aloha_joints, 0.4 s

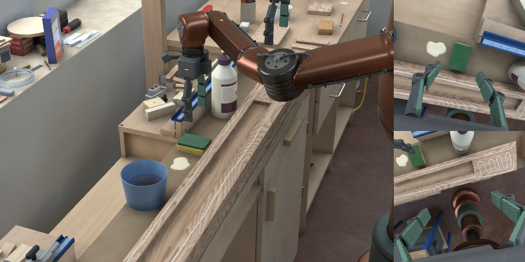R joints 99 41 -80 86 -76 89 -115, 510 -13 1258, 0 0 -100, 0 -100 0, 138. L joints 66 32 -53 69 69 -96 42, 698 177 1068, -1 -1 -100, -3 -100 1, 86. Torso joints 585. Camera 1 1770 2021, 34 -79 -51, -92 -39 -2
[1.147, 0.553, -0.918, 1.209, 1.203, -1.668, 0.741, 0.62, 1.724, 0.715, -1.392, 1.505, -1.319, 1.545, -2.008, 1.00, 0.585]

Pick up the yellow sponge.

[1.132, 0.514, -0.940, 1.150, 1.170, -1.617, 0.720, 0.62, 1.723, 0.716, -1.391, 1.505, -1.319, 1.545, -2.009, 1.00, 0.585]
